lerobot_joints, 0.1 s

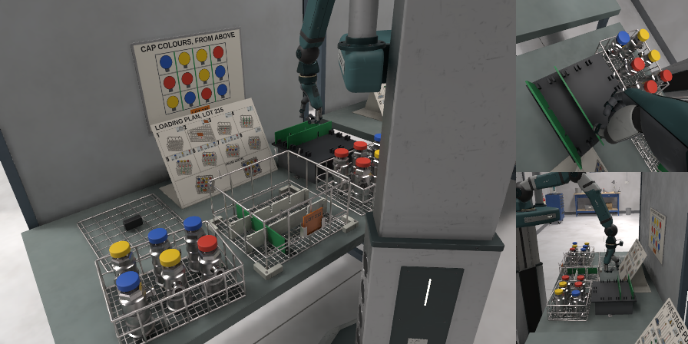R joints -33 68 87 25 154, 516 300 965, 30 51 -80, -41 -69 -60, 9, tips 17 47 122, 23 70 97, 5 71 103. Torso joints 930. Base. Camera -835 268 1443, 87 14 -46, 13 -99 -6
{"j1.pos": -33.2, "j2.pos": 68.0, "j3.pos": 87.3, "j4.pos": 25.1, "j5.pos": 153.9, "grip.pos": 9, "thumb_x.pos": 16.6, "thumb_y.pos": 46.6, "thumb_z.pos": 121.8, "index_x.pos": 22.9, "index_y.pos": 69.6, "index_z.pos": 97.4, "middle_x.pos": 4.7, "middle_y.pos": 71.5, "middle_z.pos": 103.4, "t1.pos": 930.5, "forward.pos": 0.0, "left.pos": 0.0, "turn_left.pos": 0.0}

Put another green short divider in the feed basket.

{"j1.pos": -30.5, "j2.pos": 72.2, "j3.pos": 79.4, "j4.pos": 28.3, "j5.pos": 155.9, "grip.pos": 9, "thumb_x.pos": 16.8, "thumb_y.pos": 46.1, "thumb_z.pos": 122.0, "index_x.pos": 22.9, "index_y.pos": 69.1, "index_z.pos": 97.3, "middle_x.pos": 4.7, "middle_y.pos": 71.5, "middle_z.pos": 103.3, "t1.pos": 930.4, "forward.pos": 0.1, "left.pos": 0.0, "turn_left.pos": 0.0}
